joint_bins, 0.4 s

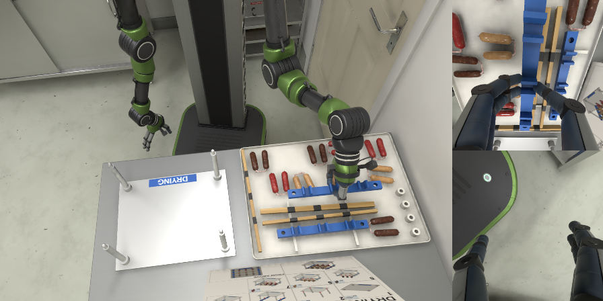R joints 38 -4 28 -1 -54 -1, 146 -272 413, 14 -10 -99, 81 -57 17, 126, tips 0 -75 146, 12 74 147, -12 74 147. L joints 33 12 105 14 -79 160, 519 473 887, 0 0 -100, 98 19 0, 17, tips 0 18 145, 12 -16 146, -12 -16 147. Torso joints 607. Base. Camera 959 277 1820, -49 -13 -87, -15 99 -6

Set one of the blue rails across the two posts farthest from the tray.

128 128 128 128 128 128 255 128 128 128 128 128 128 128 128 128 91 138 144 134 101 128 4 128 128 128 128 128 128 128 128 128 128 128 128 128
